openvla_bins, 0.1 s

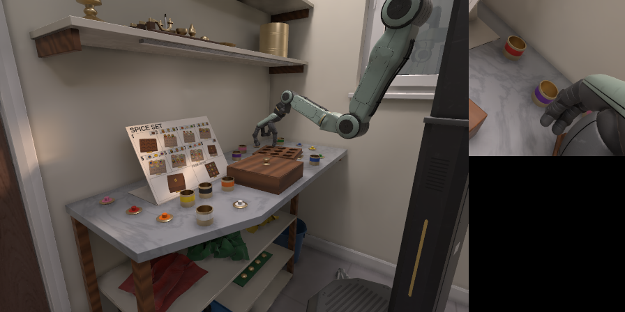R 167 -68 1328, 5 97 23, -88 -7 48, 71, tips 19 11 149, 31 101 150, 8 101 150, -13 48 80. Base. Camera 402, 0 -96 -27

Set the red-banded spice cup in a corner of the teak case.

128 128 128 128 128 128 158 128 128 128 128 128 128 128 128 128 128 128 128 130 128 129
